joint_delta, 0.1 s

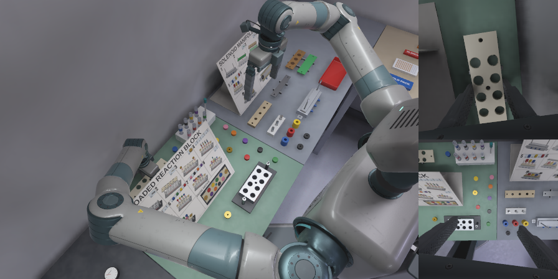R joints 95 38 -64 118 -72 113 -96, 491 -178 399, 0 0 -100, 0 -100 0, 128. L joints 89 31 -122 79 -84 58 -34, 678 251 20, 0 0 -100, 99 16 0, 60. Torso joints 810. Base. Camera 153 405 1095, 38 -37 -85, -71 -70 -1

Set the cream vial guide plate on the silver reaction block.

L509503502507504508501490 B500500500
